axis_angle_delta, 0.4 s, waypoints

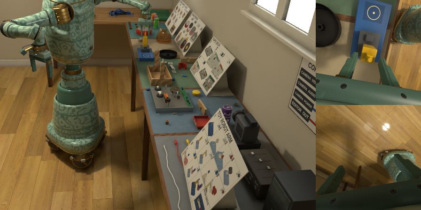R 127 -638 248, 1 1 -100, -94 35 0, 110. L 442 437 166, 6 -21 -97, -96 -27 0, 46. Base. Camera 971 -2080 982, -13 86 -50, 98 18 6

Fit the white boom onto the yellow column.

right position: 0.0 0.0 0.0; rotation: 0.76 0.22 0.61 0.6
left position: 3.9 -4.5 3.3; rotation: 0.79 0.30 0.53 10.3; gripper: 6.2
base: 0.0 0.0 0.0
